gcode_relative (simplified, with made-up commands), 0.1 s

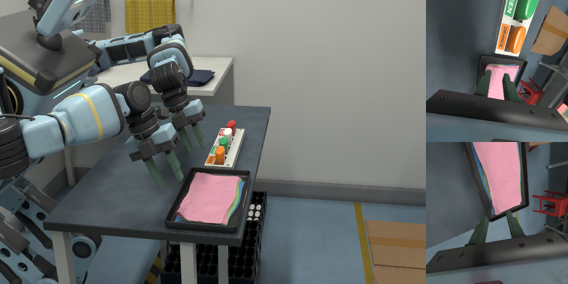R 538 -252 107, 38 0 -92, 92 -1 38, 40. L 553 -27 94, 37 1 -93, 93 1 37, 26. Base. Camera 843 -1302 642, -17 91 -38, 98 18 -2

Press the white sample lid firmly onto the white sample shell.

T1 G91 G1 X-6.2 Y-0.6 Z6.5 A0.1 B1.7 C0.2 S46.1
T2 G91 G1 X3.7 Y16.4 Z2.2 A-0.2 B1.9 C-0.1 S28.0
